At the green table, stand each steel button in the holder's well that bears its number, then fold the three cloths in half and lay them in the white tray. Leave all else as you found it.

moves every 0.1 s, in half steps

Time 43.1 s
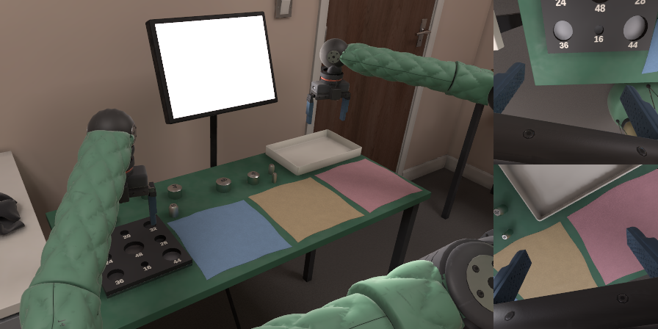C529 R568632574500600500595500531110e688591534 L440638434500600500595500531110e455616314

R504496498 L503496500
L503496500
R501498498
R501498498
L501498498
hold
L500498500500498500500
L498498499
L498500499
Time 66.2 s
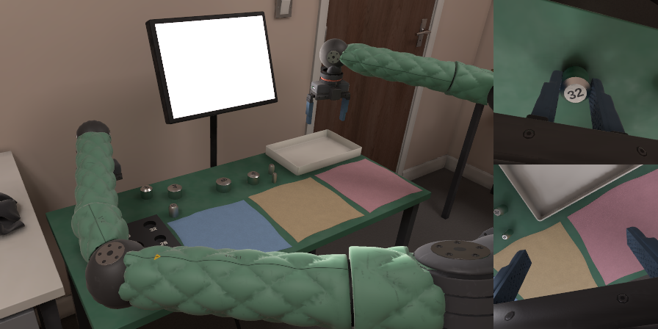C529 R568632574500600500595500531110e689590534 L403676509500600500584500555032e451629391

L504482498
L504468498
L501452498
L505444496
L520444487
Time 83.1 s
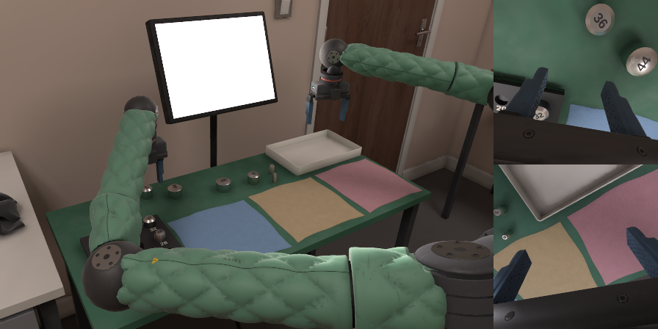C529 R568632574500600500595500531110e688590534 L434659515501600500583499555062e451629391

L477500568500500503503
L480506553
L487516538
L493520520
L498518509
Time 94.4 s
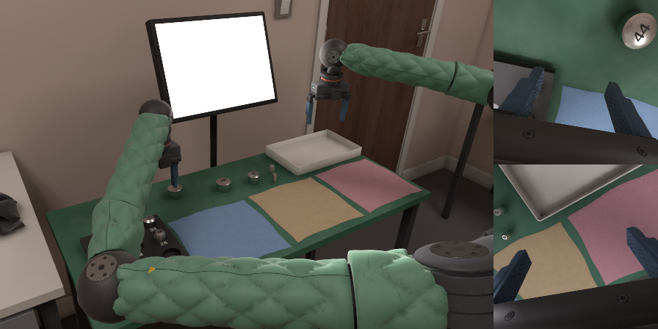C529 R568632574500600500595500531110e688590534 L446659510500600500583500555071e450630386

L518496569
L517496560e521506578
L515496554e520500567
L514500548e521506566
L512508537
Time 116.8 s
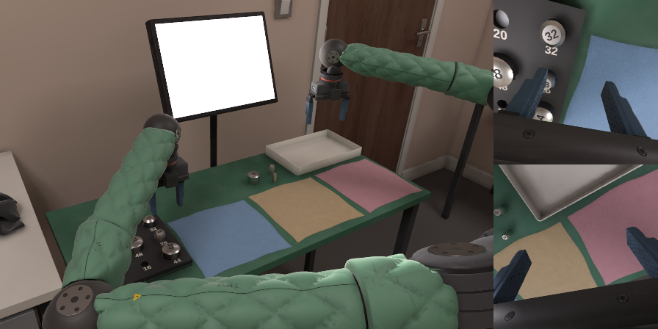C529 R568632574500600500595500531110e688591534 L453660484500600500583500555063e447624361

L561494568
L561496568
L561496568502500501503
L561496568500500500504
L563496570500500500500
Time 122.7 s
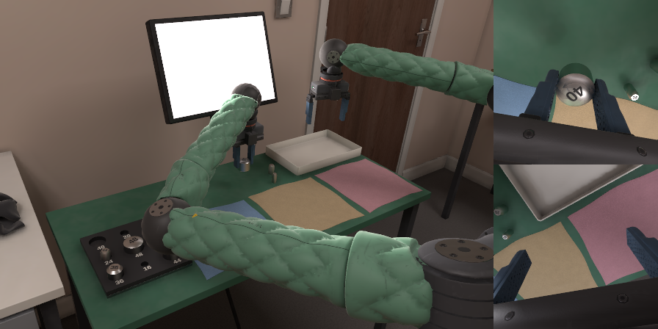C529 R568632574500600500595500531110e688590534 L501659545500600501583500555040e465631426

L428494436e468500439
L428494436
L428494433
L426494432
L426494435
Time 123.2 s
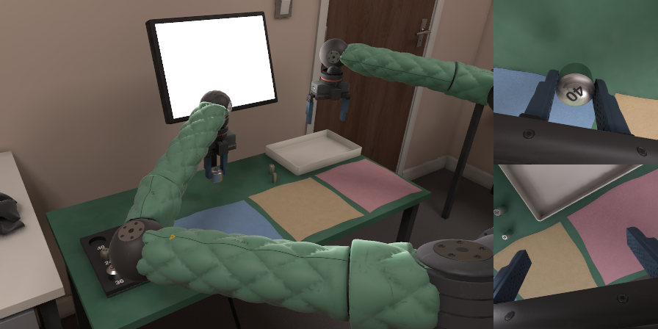C529 R568632574500600500595500531110e688590534 L480659527500600501584500555040e455630405

L425494434
L425494434e481490438
L425494434e482486437
L428494433
L426494432
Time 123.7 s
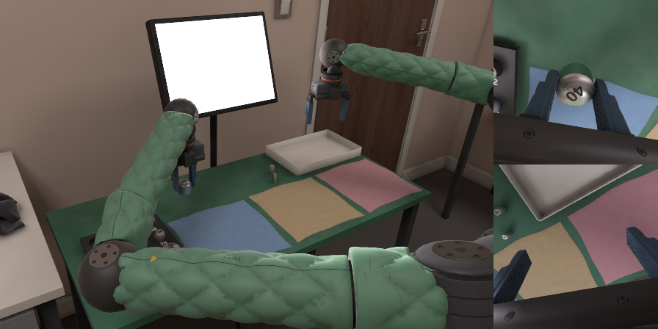C529 R568632574500600500595500531110e688590534 L459660509500600500584500555040e449626384

L426494435
L428494436
L426494435
L426494435
L423494432
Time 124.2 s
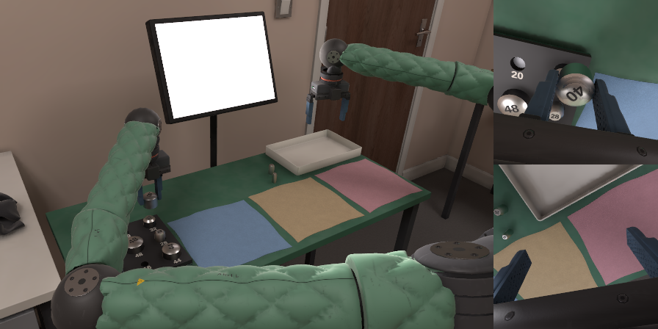C529 R568632574500600500595500531110e688590534 L438660491500600500583500555040e447622365

L428494436e498482456
L430494437
L438492443
L444494448
L449496452
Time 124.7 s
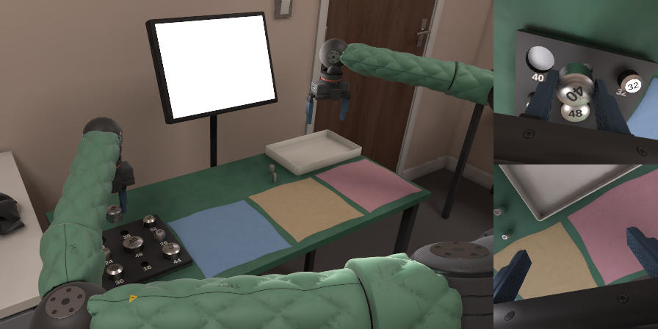C529 R568632574500600500595500531110e689591534 L419660475500600500583500555040e447617351

L457504460
L467512468
L480522480
L492528491
L498524496
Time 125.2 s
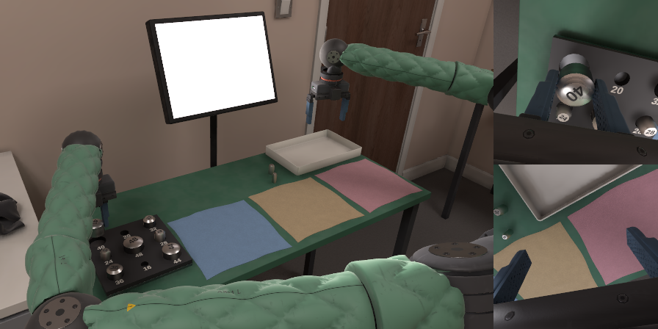C529 R568632574500600500595500531110e689591534 L411666468500600500584500555040e448616346

L501516498
L504506498
L504498498
hold
hold
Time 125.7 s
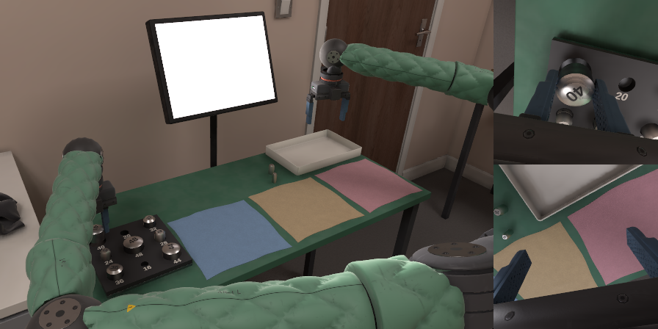C529 R568632574500600500595500531110e689591534 L411669467500600500583500555040e448617345

L501496498
L501500498
L501504498
L503504500
L503502500
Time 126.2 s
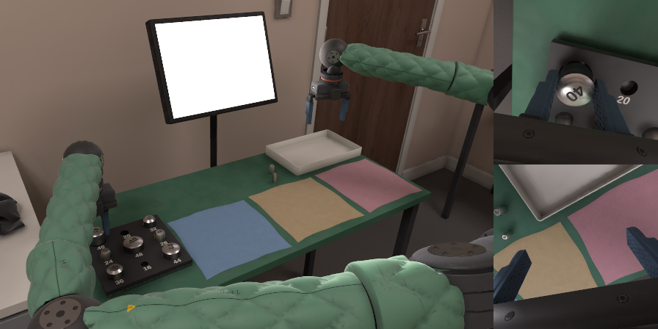C529 R568632574500600500595500531110e689591534 L411671467500600500583500555040e448617345

L501502498
L501502498
L504502498
L504502498
L501502498
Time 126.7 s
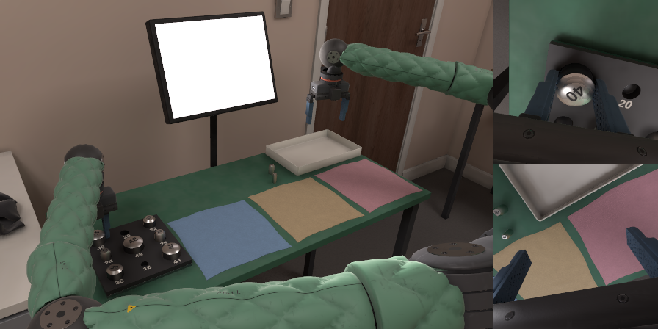C529 R568632574500600500595500531110e689591534 L411673467500600500583500555040e448617345

L501502498
hold
L503498500
L503498500
L501500498
hold
L503494500
hold
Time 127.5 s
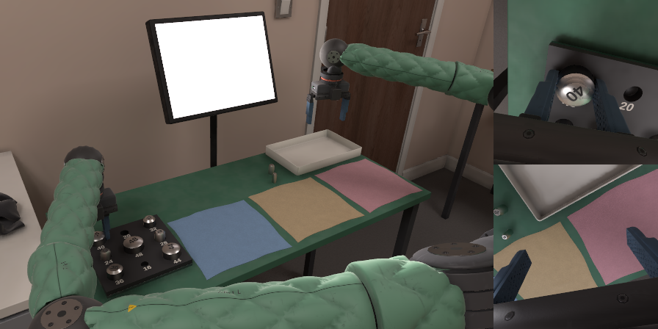C529 R568632574500600500595500531110e688591534 L411674467500600500583500555040e448618345

hold
hold
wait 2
L501496498500500500513
hold
hold
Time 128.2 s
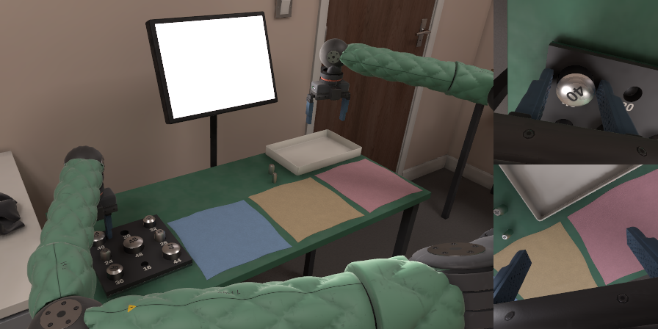C529 R568632574500600500595500531110e689591534 L411674467500600500583500555053e448618345

hold
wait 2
L501484498
L502470497
L504456498
L504450501
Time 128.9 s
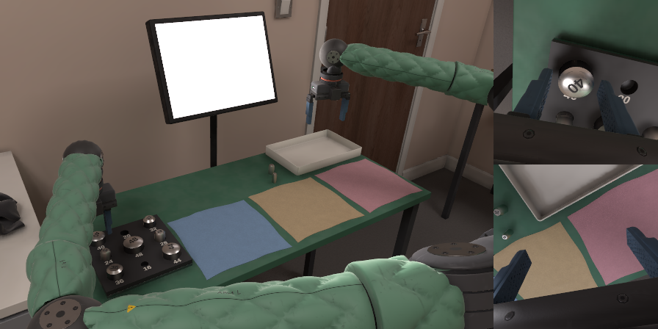C529 R568632574500600500595500531110e688591534 L411669467500600500583500555053e448617345

L513448510
L526448519
L542466534
L558484549
L571494558
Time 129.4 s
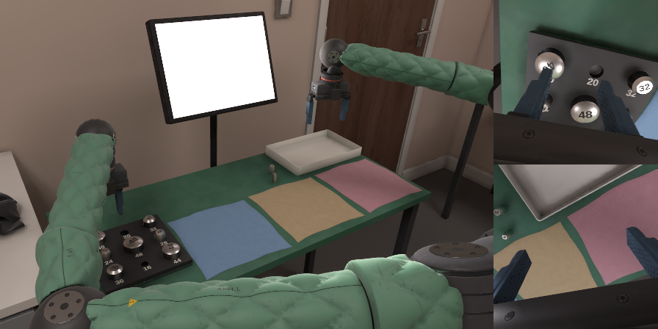C529 R568632574500600500595500531110e688591534 L419660475500600500583500555053e447618351

L576494562
L579496564e500520573
L582496567
L580494567
L583496570500500500497
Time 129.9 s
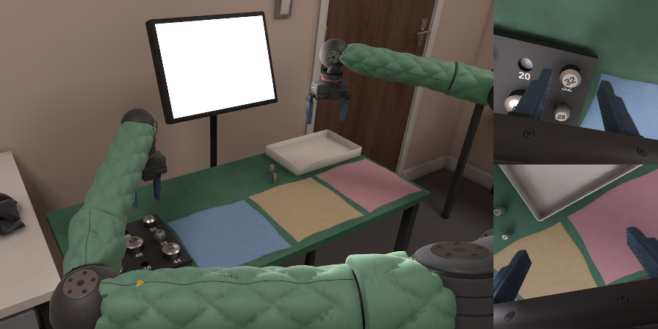C529 R568632574500600500595500531110e688591534 L440660493500600500583500555053e447623368

L581496568
L581496568
L581496568
L582496567
L581496566e522518587
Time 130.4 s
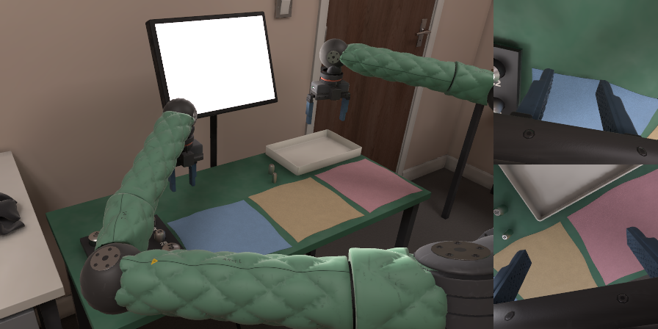C529 R568632574500600500595500531110e688590534 L462660513500600500583500555050e451629389

L580496567e526514589
L581496568e529512592
L582496567e533518590
L579496564e537520590
L581496566e540514590
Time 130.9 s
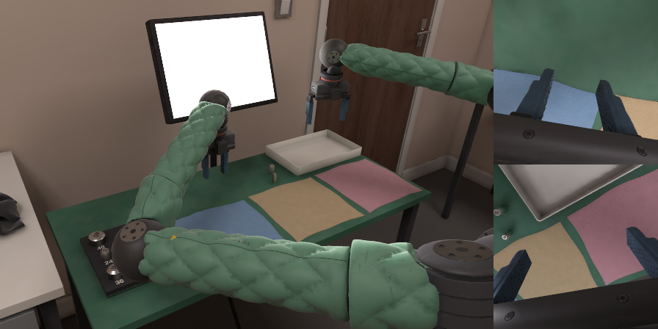C529 R568632574500600500595500531110e688590534 L484660531500600500583500555050e458632411

L581496568
L581496568
L582496567
L579494564
L571496558
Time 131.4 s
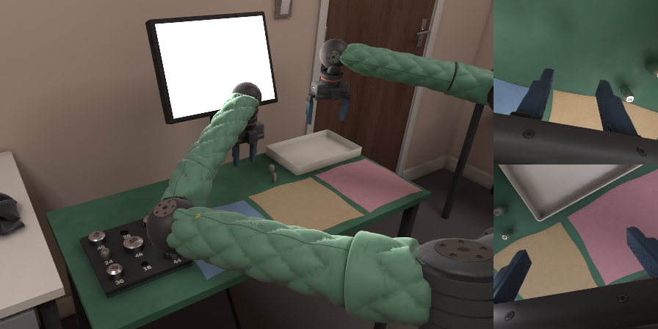C529 R568632574500600500595500531110e688590534 L505659551500600500583500555050e469633433

L566496555e550500573
L561496548e548498566
L555496544e545500556
L550498540
L545500536
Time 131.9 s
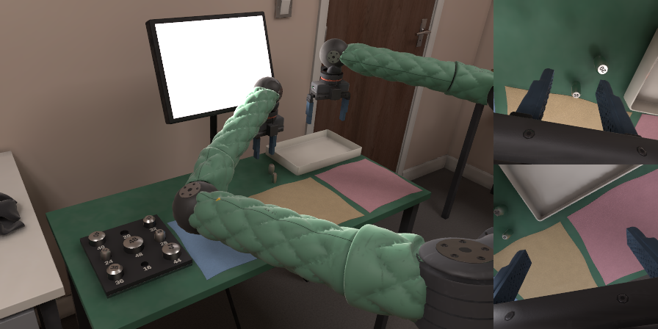C529 R568632574500600500595500531110e688590534 L521659564500600500583500555050e480632448

L536510529
L526516519
L516520509
L509518504
L504510501
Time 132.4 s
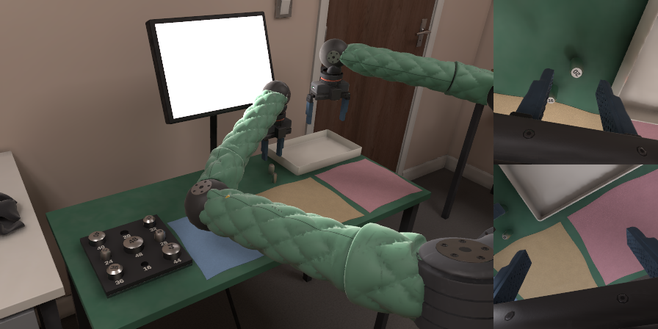C529 R568632574500600500595500531110e688590534 L527665570500600500583500555050e485635453

hold
hold
L502502497500500500497
L502512497
L501522498502500501494
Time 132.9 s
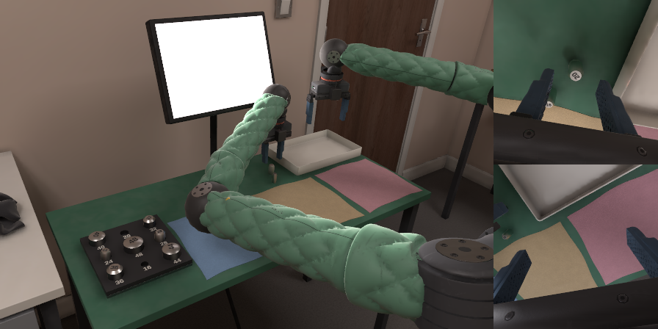C529 R568632574500600500595500531110e688590534 L527667569500600500583500555044e485636452

L503526500502500501492
L503530500
L503530500
L501522498
L502514497
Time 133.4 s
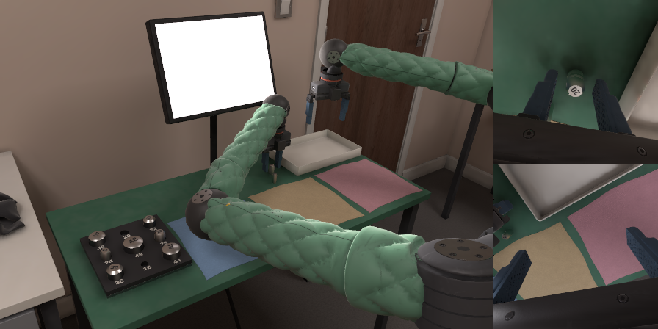C529 R568632574500600500595500531110e688590534 L527675570500600500583500555042e485640451

hold
hold
L503496500
hold
L503496500500500500460
L501496498
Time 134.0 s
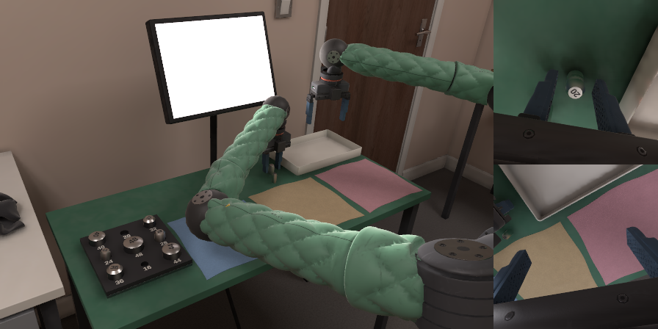C529 R568632574500600500595500531110e688590534 L527676570500600500583500555030e485640451

hold
hold
hold
hold
L503484500
L503470500e509486514
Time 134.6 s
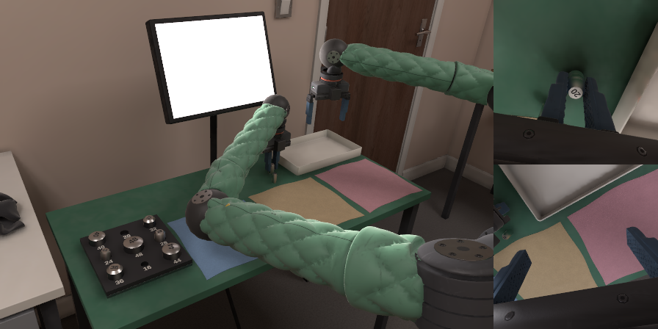C529 R568632574500600500595500531110e688590534 L527675570500600500583500555019e485640451

L501456498
L500448497
L498442493
L491440488
L470454470
